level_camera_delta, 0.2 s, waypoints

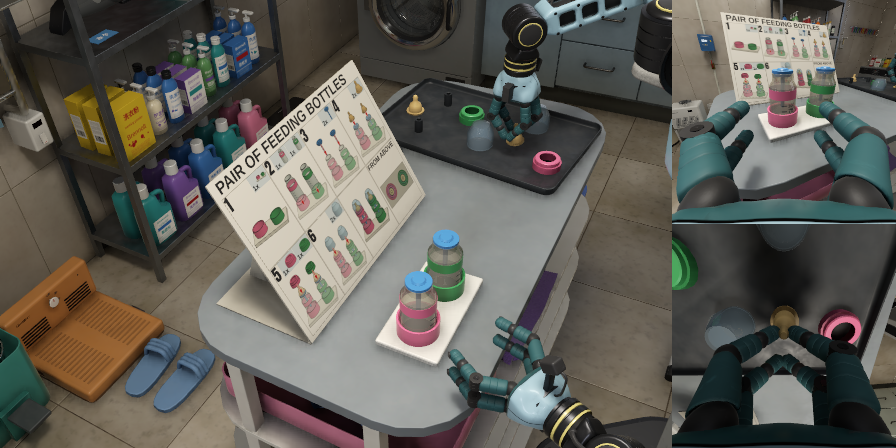R 304 766 1176, 0 100 0, 80 0 -60, 6, tips 19 -11 131, 19 11 130, -19 4 131, -19 -8 131. L 148 753 608, -60 0 80, 80 0 60, 72, tips 19 44 131, 19 -44 131, -19 -44 131, -19 44 131. Base. Camera 832, -5 64 76, 100 7 0

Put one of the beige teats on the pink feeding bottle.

R451454401500500500494t500504498i500492497m500490495r500509496 L500500500500500500501t500501499i500500500m500500500r500500500 B500500500
